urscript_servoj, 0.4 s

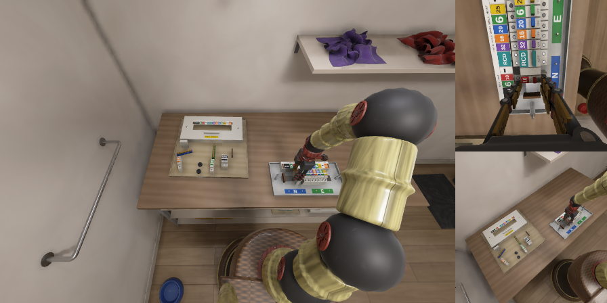R joints 16 14 39 100 -3 26 -109, 487 -137 900, 0 -2 -100, -100 -9 0, 44. Torso joints 281. Base. Camera 38 198 1760, 55 4 -84, 8 -100 0
servoj([0.2820, 0.2448, 0.6872, 1.7525, -0.0449, 0.4546, -1.9005])
rq_move(170)
set_torso([0.281])
set_base([0.000, 0.000, 0.0000])

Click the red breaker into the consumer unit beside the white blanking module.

servoj([0.2906, 0.2202, 0.6842, 1.7715, -0.0048, 0.4602, -1.9524])
rq_move(190)
set_base([0.000, 0.000, 0.0001])
